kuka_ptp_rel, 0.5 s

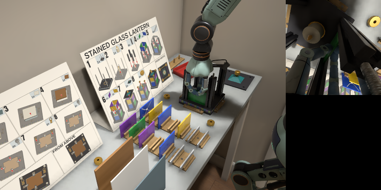R joints -2 12 128 -6 30 -73, 341 3 858, -1 -4 -100, 17 98 -4, 2, tips 0 -11 147, 6 6 146, -6 6 146. Torso joints 216. Base. Camera 158 774 1396, 39 -71 -58, -89 -46 -3

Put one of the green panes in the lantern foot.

GRIP(15.8)
SET_thumb({thumb_x 0.0, thumb_y -6.6, thumb_z -0.4})
SET_index({index_x 7.5, index_y 2.7, index_z 1.3})
SET_middle({middle_x -7.7, middle_y 2.7, middle_z 1.4})
